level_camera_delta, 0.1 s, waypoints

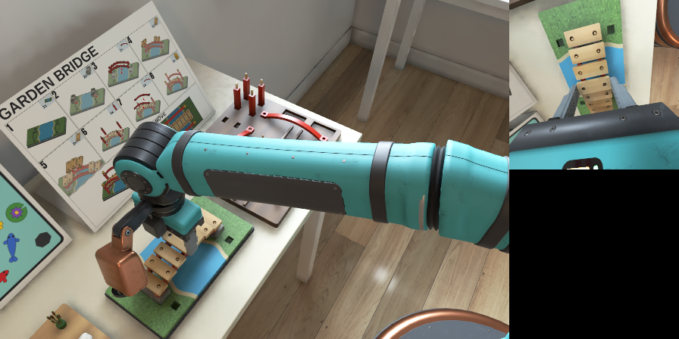R -144 694 389, 1 100 0, 83 -1 -56, 58. Camera 786, -1 79 62, 100 1 0

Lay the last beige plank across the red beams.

R500505500500500500489
